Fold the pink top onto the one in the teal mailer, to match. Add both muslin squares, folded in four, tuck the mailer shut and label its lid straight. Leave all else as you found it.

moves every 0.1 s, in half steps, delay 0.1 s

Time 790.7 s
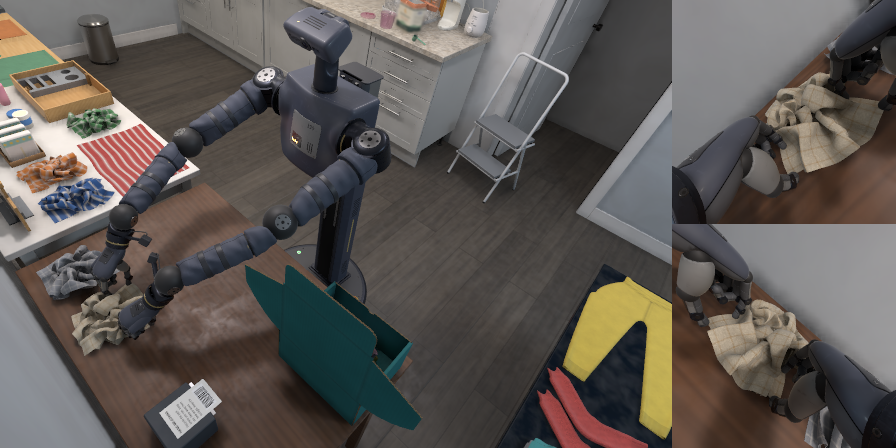C545 R364760426510599494449500414024t515520624i515574625m506543574r490540566l478539560e398694523 L389760397494599509586500552024t515480625i515426625m506456574r490460566l479461560e480693442

R502502499500502500500 L501504502
L500504500
hold
Ri500500501
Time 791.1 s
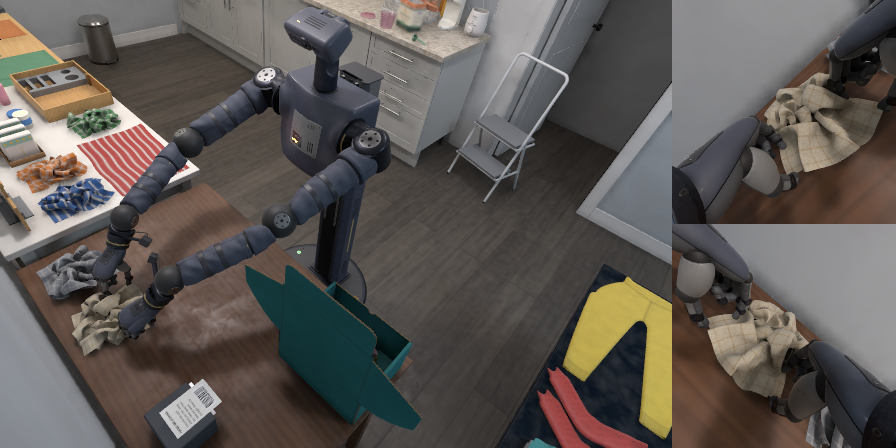C545 R365760426510599494448500415024t515520624i515574625m506543574r490540566l478539560e398694523 L389760397494599509586501552024t515480625i515426625m506456574r490460566l479461560e479692443

hold
R500504500
R500506500 L500506500
hold
hold
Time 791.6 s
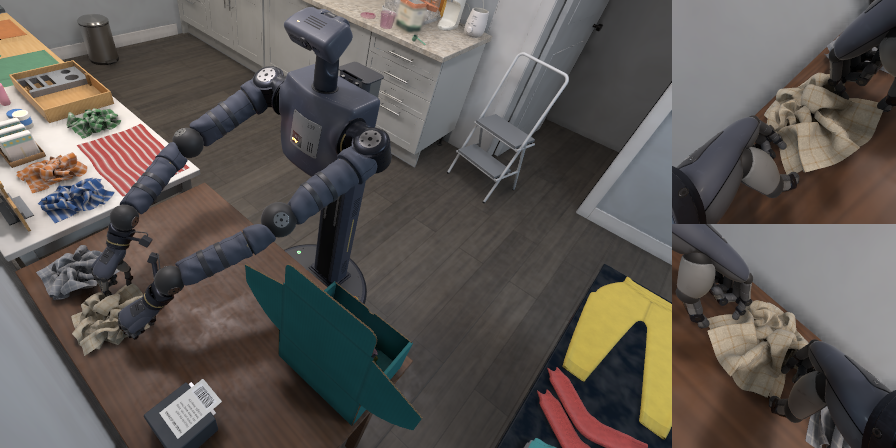C545 R365760426510599493448500415024t515519624i515574626m506543574r490540566l478539560e398694523 L389760397494599509586501552024t515481625i515426625m506456574r490460566l479461560e478691444

R500508500 L500508500t500500499
Ri500501500
hold
Li501499500
